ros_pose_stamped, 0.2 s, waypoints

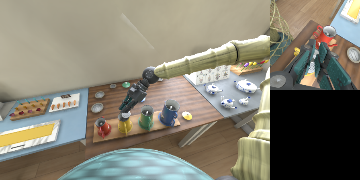R 454 45 1016, -36 61 -70, 86 51 0, 11. Base. Camera 131 -3 1489, 70 -2 -71, -3 -100 0
pose: {position: {x: 0.4543, y: 0.0449, z: 1.0161}, orientation: {x: -0.458, y: -0.802, z: -0.189, w: 0.335}}
gripper: {position: 0.0106}
base: {forward: 0.0000, left: 0.0000, turn_left: 0.000}

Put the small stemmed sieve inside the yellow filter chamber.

pose: {position: {x: 0.4535, y: 0.0475, z: 1.0160}, orientation: {x: -0.458, y: -0.802, z: -0.189, w: 0.334}}
gripper: {position: 0.0079}
